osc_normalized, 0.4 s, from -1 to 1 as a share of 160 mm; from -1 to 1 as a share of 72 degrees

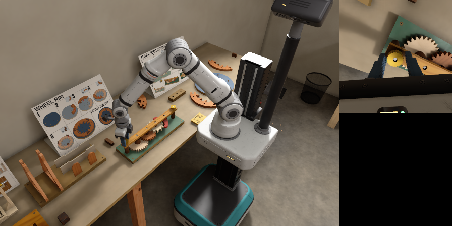R 454 -346 90, 0 0 -100, -86 -51 0, 39. Base. Camera 989 429 1113, -56 -49 -67, -66 75 0

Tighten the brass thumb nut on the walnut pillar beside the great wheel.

[0.000, 0.000, 0.000, 0.000, 0.000, -0.046, 0.64, 0.000, 0.000, 0.000]
